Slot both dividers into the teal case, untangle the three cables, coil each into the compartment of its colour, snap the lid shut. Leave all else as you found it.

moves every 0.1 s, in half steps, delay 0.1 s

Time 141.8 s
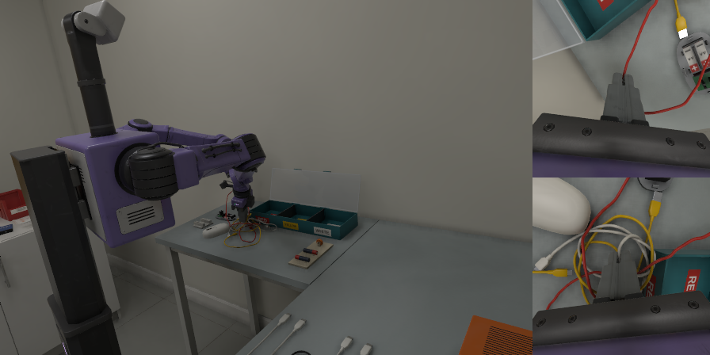C515 R462634596489594533542474587003e480547502 L466614638534594500407534487002e371536612

hold
R500500497
R501500494
R500502490
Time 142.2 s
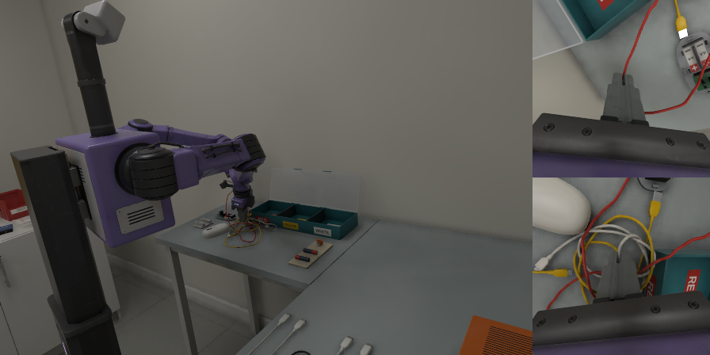C515 R462634596489594533542474587003e480547502 L466614638534594500407534487002e371536612

R501502487
R500502483
R501502482
R501504482
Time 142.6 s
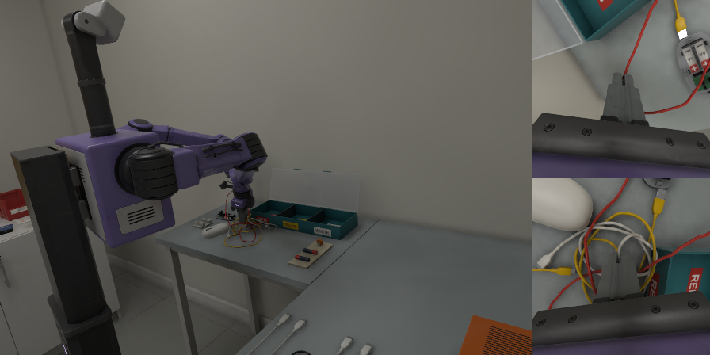C515 R462634594489594533542474587003e481546501 L466614637534594500407534487002e371536612

R501504482 L500498503
R501504482
R500500503500500500500 L500500500500500500500
hold
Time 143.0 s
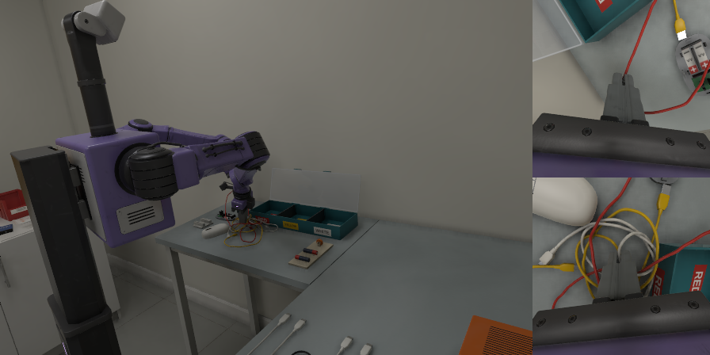C515 R462634592489593534541473587003e483545500 L466614637534594499407533487002e371536612

hold
hold
hold
hold
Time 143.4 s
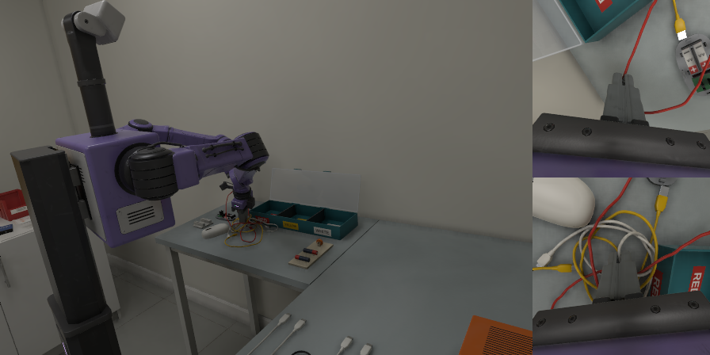C515 R462634593489594534541473587003e482546500 L466614637534594499407533487002e371536612

R500500497498480501500
R499500496498460501500
R499500496498442501500
R496500495500434500500
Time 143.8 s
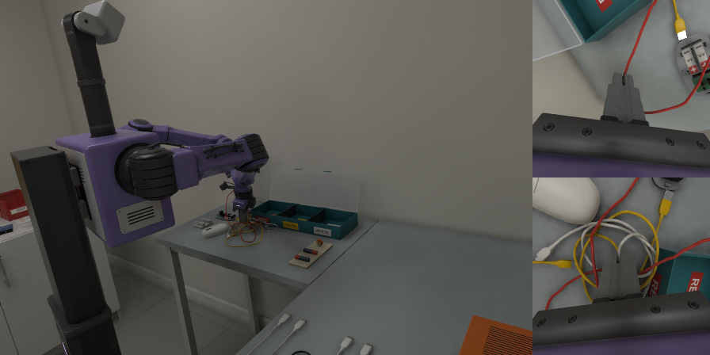C515 R462634593485594532531474591003e482547500 L466614637534594499407534487002e371536612

R498500494500432500500 L500498500
R496500495501434502500
R499500496501450502500
hold
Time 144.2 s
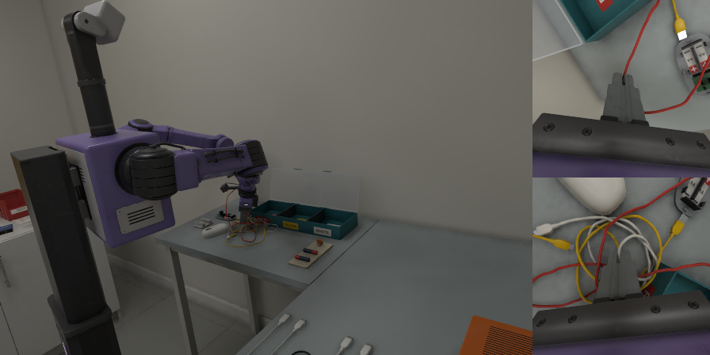C515 R462634592475594525498474597003e481551501 L466614637534594499407534487002e371536612

hold
hold
hold
hold
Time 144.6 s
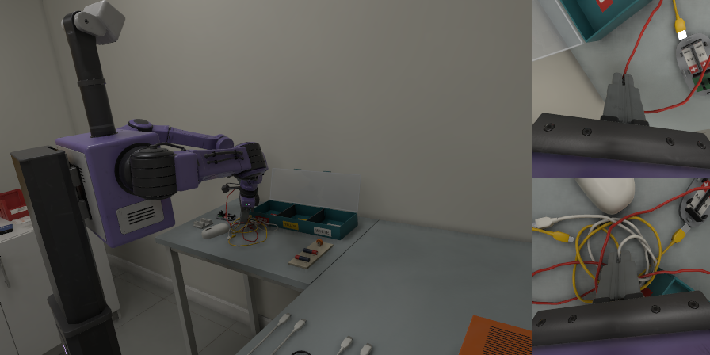C515 R462634592473593523489474596003e480552501 L466614637534594499407534487002e371536612

hold
R499500496
R499500491
R499500486
R500500483
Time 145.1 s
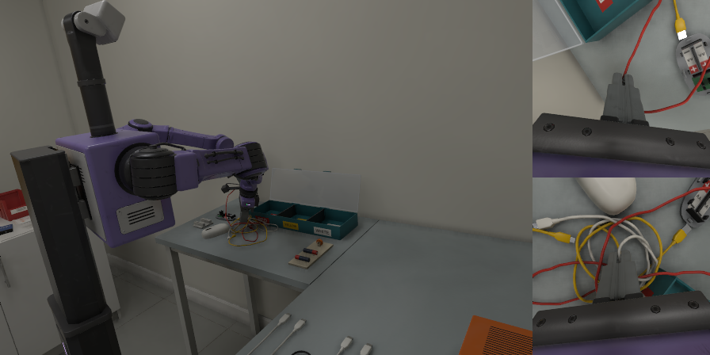C515 R461634591473593523489474596003e481552501 L466614637534594499407534487002e371536612

R499502481
R500502483
R499504481
R499504481
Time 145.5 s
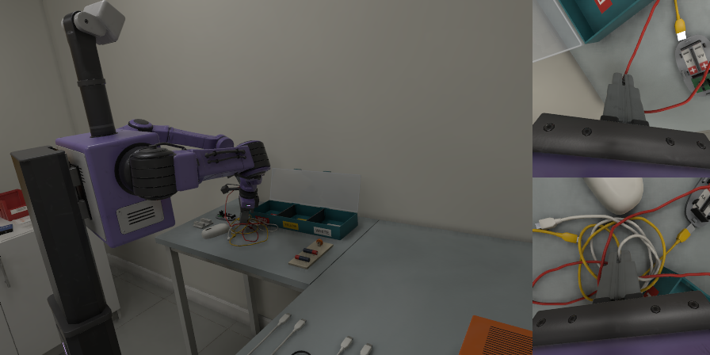C515 R461634589473593523489473596003e483551499 L466614637534594499407533487002e371536612

R500504480
R499504478
R499502481
R498502484
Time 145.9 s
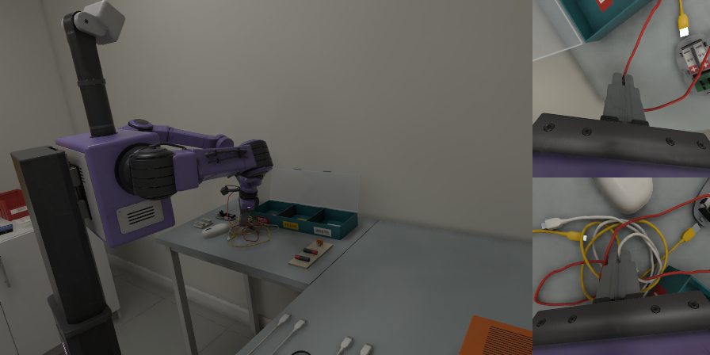C515 R461635586473593523489473596003e485551497 L466614637534594499407534487002e371536612

R500502483
R500502483
R500500483
R500500483
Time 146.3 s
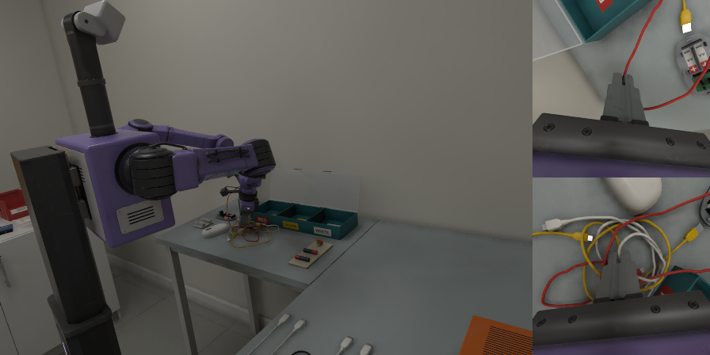C515 R461635584473593523489474596003e487550495 L466614637534594499407534487002e371536612

R500500483
R498502484
R498502484
R498502484
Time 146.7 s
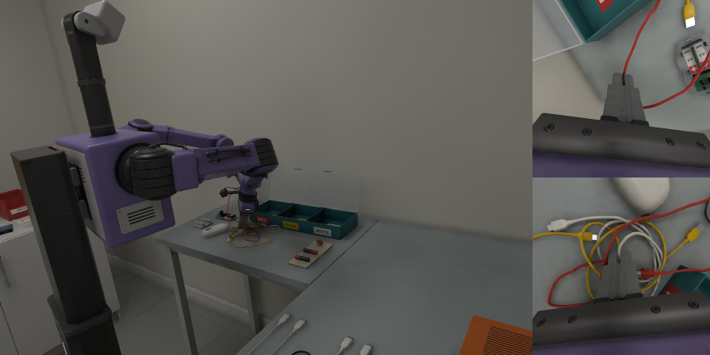C515 R461635581473593523489473596003e489549493 L466614637534594499407534487002e371536612

R500502483
R499502486
hold
hold
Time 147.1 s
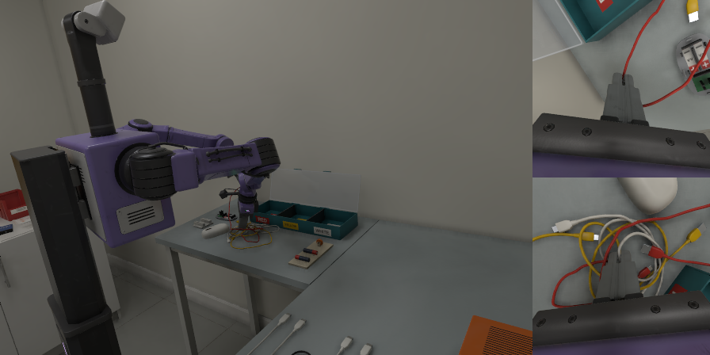C515 R461636579473593523489473596003e490549492 L466614637534594499407534487002e371536612

hold
hold
hold
hold
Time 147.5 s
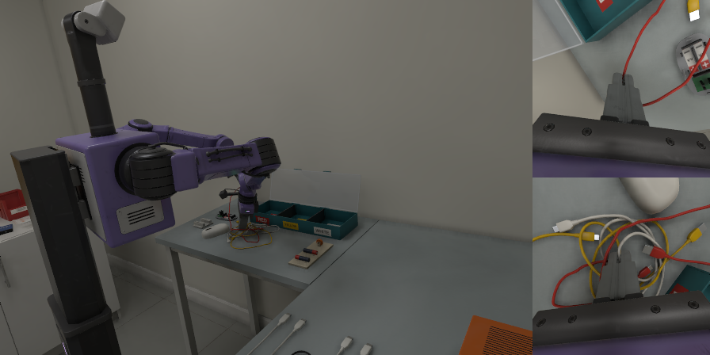C515 R461636579473593523489474596003e490549491 L466614637534594499407534487002e371536612

R505500484500520500500 L499486496
R512500469499538498500 L499474491
R518500457500556500500 L499462488
R521500450500564500500 L499456486
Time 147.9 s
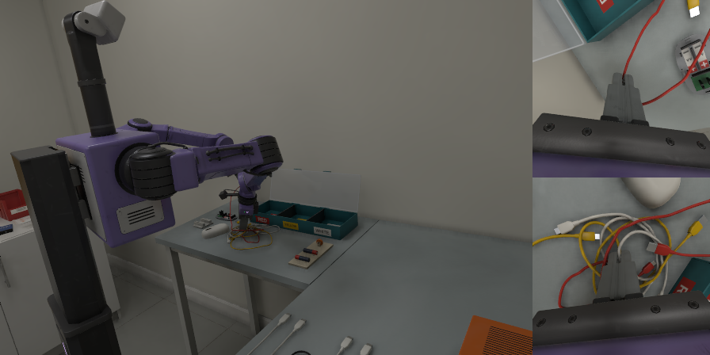C515 R462636576476594525500474597003e492547490 L466612637534594499407534487002e371535612

R521500448500568500500e525454462 L499454486e491484501
R521500448500568500500 L498454487e487478499
R523500446500570500500 L498456487
R522502445500570500500 L498458487
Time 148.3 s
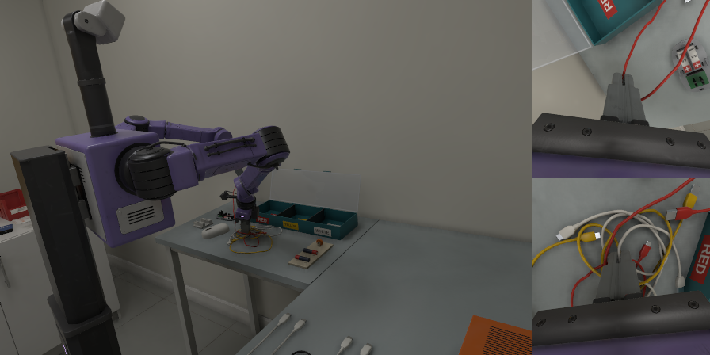C515 R465636568487594532533473590003e496541483 L466605634534594500407534487002e369532613

R522502445500568500500 L499468488
R521502448500564500514
R515500462501548502500
hold
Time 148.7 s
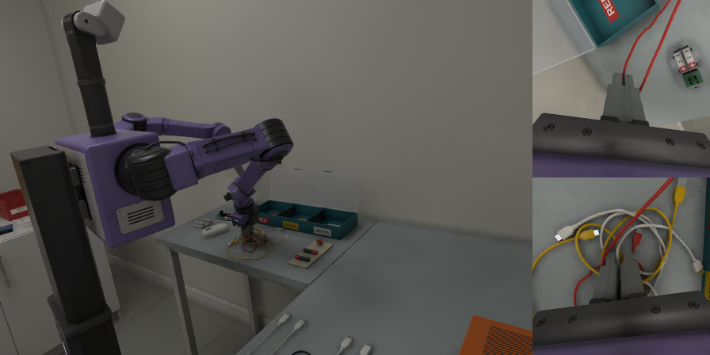C515 R469636560499593535563473573017e498536479 L465600633534594499407533487002e368529612

R503500490
R502498496
R500478490
R500456483499500498540
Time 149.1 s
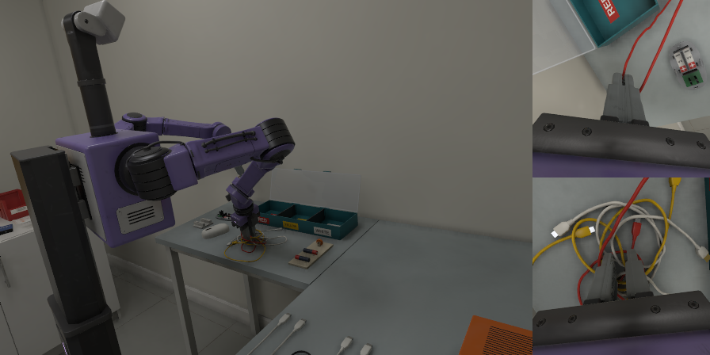C515 R469636558501593536569473567017e499536477 L465600633534594499407534487002e368529612

R504434475498498501540
R511428467499492506540
R526438461500480517540
R539454459503474528533
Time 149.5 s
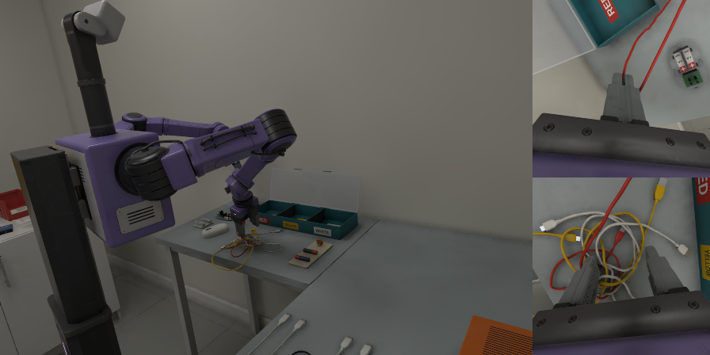C515 R470627555499593536568474569075e500530472 L465600633534594499407534487002e368529612

R543472464505492531500
R538482475507518530500
R530488483507544527500
R525490487505558524500
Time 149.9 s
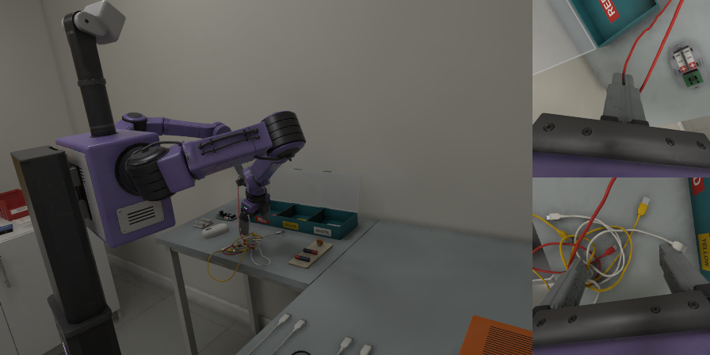C515 R476622549485591538570483569094e504530459 L466600633534594499407533487002e368529612

R525492490505566524500
R525494490504568522500
R526494488504568522500
R525494490504564522500
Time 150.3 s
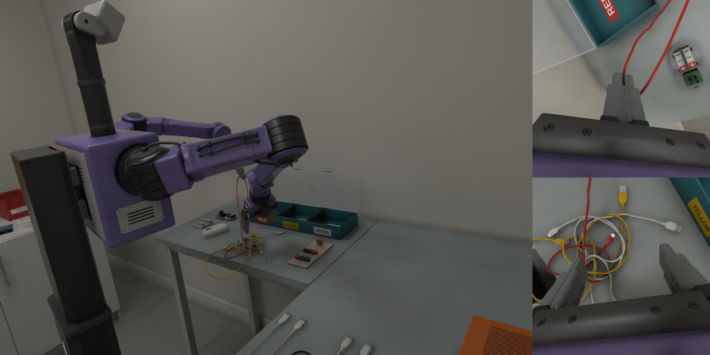C515 R480621547488588545591492541094e505532452 L465600633534594499407534487002e368529612

R519496491502548516500
hold
R503498498501512504500
hold
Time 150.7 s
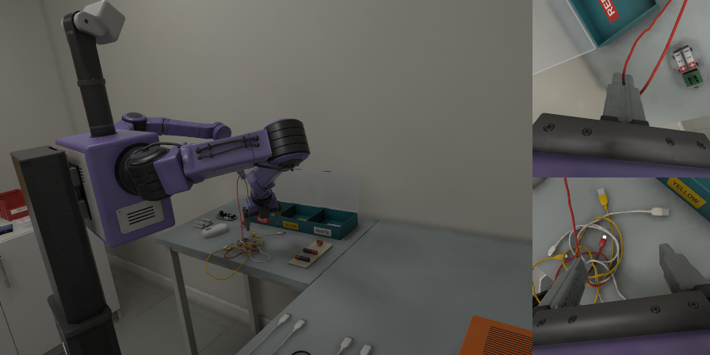C515 R483620546492587549599499517094e506533447 L465600633534594499407534487002e368529612

hold
hold
R508480494500498500466 L501478487499494498500
R517456490502494499500 L501454474496488498500
R529422482503492498500 L501420457493482497500
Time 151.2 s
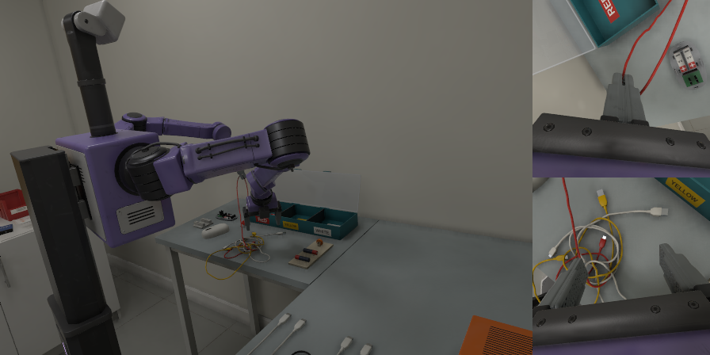C515 R483620546492587549599500516086e506533447 L465600633534594499407534486002e368529612

R537394476505488496500 L500396446490476497500
R543376471506486495500 L500380436488472497500
R546368472506486495500 L501376430488470497500
R546366472506486495500 L502378424488468497500
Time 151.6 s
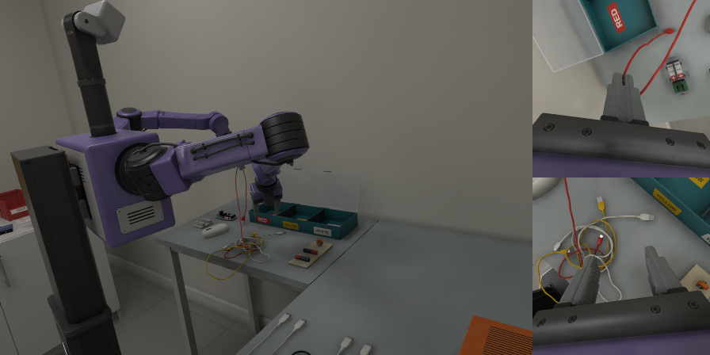C515 R489606543491586551598498521060e504528437 L466586625536593500410534474002e364523612

R546366472506484495500 L500384416486466498500
R548366470508484497500 L499394404483464497500
R546364469508484497500 L498404395480462497500
R546364469505486496500 L498410388479460498500
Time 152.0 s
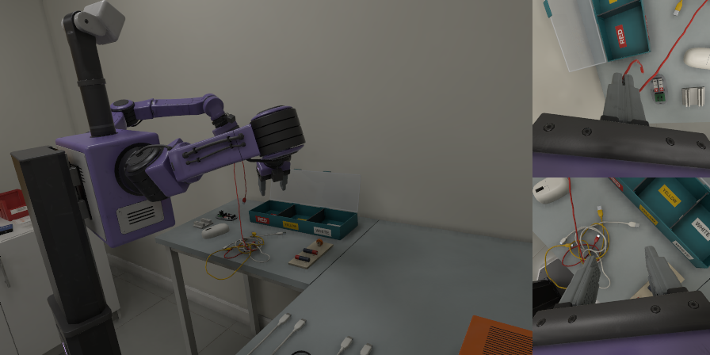C515 R496585538489584553596494529060e501524426 L466568613538593499417533456002e361515609

R546368469505486496500 L497414384479460498500
R541384475505488496500 L497418381479460498500
R532406479505490496500 L497420384479462498500
R521440488 L498430395482466499500
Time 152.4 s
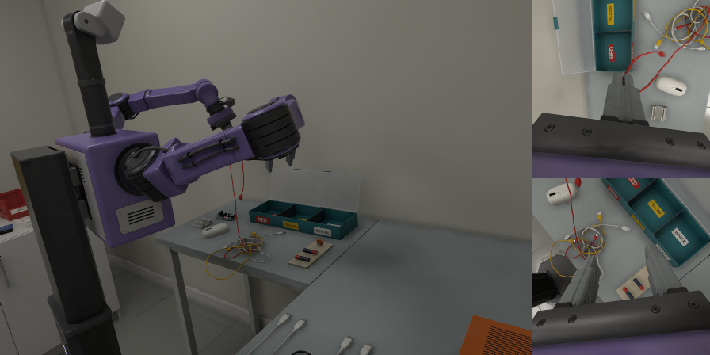C515 R503565533487583555593491536060e498521420 L465554595539592498429529436002e361509606

R510468493502496499500 L498442415484472499500
L497462445490482500500
L499480471
L500492490497496500500
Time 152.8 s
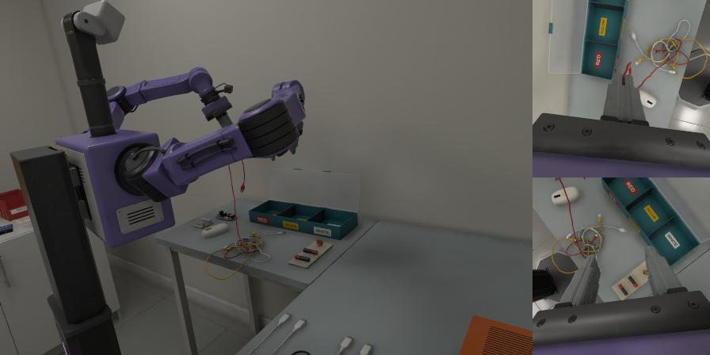C515 R505557532486582556592490538060e497520419 L465544581540592496441523423002e362503603

R501500502
hold
hold
hold
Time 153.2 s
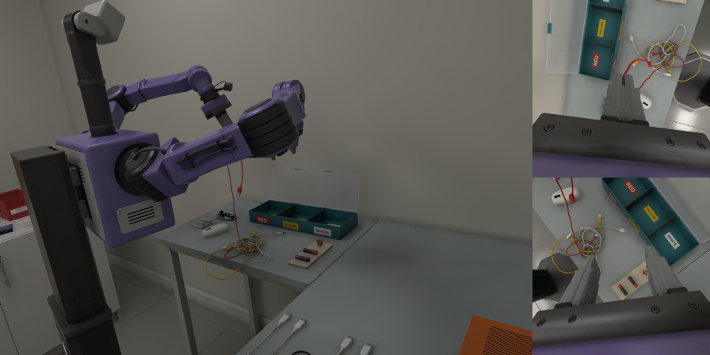C515 R506557532486582556592490538060e497520419 L465543579540591496442522422002e362503603

hold
hold
hold
hold
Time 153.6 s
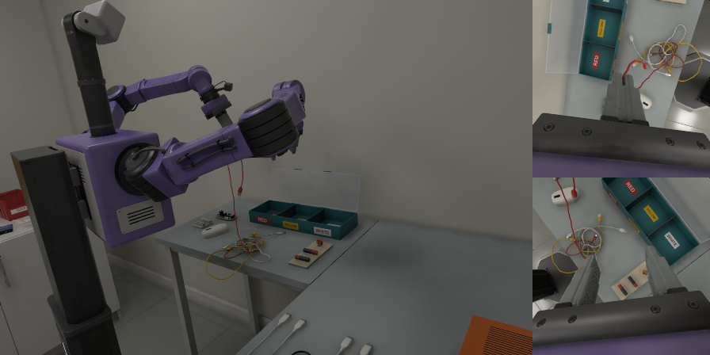C515 R506557532486582556592490538060e497520419 L465543579540591496442522422002e362503603

hold
hold
hold
hold
